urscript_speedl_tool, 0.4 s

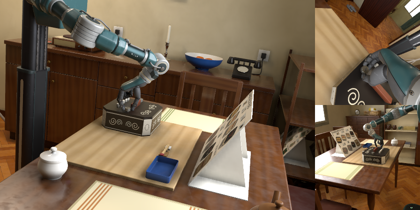R -66 446 1433, 0 100 0, -100 0 -5, 19, tips 15 28 124, 25 65 126, 6 61 126, -10 42 56, -22 42 51. Base. Camera 1321, 4 28 96, 99 -13 0

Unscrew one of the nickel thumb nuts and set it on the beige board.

speedl(in_tool([0.002, 0.001, -0.001, 0.02, 0.00, -0.01]), a=5)
rq_move(173)
set_thumb([0.001, -0.013, 0.000])
set_index([-0.002, 0.017, -0.002])
set_middle([-0.001, 0.026, -0.002])
set_ring([0.001, -0.006, 0.008])
set_little([-0.001, -0.002, 0.003])
set_base([0.000, 0.000, 0.000])
